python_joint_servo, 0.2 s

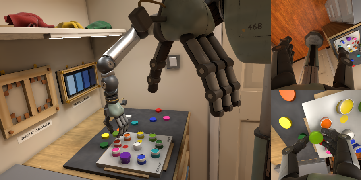R joints 42 86 -73 101 -60 -8 -11, 354 -530 948, 0 0 -100, -40 92 0, 38, tips 0 -28 144, 23 23 146, 0 28 147, -23 24 147. L joints 125 6 -110 96 -70 33 -90, 486 -24 1264, 0 0 -100, 0 -100 0, 126, tips 0 76 145, 23 -74 147, 0 -74 147, -23 -74 147. Torso joints 920. Base. Camera 724 174 1357, -56 -79 -27, -80 60 -9
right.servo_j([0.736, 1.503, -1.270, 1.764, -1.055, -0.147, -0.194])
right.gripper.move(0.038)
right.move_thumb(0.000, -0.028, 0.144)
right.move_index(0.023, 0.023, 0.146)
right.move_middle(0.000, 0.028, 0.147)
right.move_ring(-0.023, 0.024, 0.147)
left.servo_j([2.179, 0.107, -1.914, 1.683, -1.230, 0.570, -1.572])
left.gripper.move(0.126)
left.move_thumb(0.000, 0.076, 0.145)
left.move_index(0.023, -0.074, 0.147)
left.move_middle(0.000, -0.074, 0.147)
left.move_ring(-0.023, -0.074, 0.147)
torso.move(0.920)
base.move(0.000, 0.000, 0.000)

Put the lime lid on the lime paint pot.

right.servo_j([0.701, 1.576, -1.289, 1.937, -1.013, -0.196, -0.259])
right.gripper.move(0.022)
right.move_thumb(0.000, -0.023, 0.143)
right.move_index(0.023, 0.022, 0.146)
right.move_middle(0.000, 0.025, 0.146)
right.move_ring(-0.023, 0.023, 0.146)
